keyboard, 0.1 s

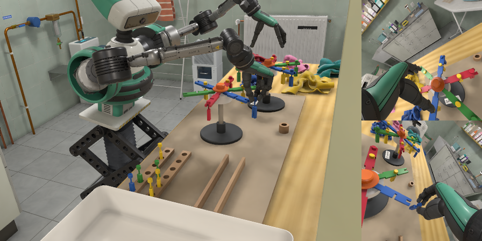R 202 433 1013, -1 100 0, 85 1 53, 7, tips 14 36 124, 24 58 125, 6 59 125, -10 41 61, -21 41 55. L 324 374 1401, 0 100 -1, -97 0 25, 96, tips 15 12 123, 21 -106 124, 4 -106 125, -13 -107 122, -28 -104 102. Base. Camera 640, -3 44 90, 100 7 0

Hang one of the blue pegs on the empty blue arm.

R> a4 w5 e1 x7
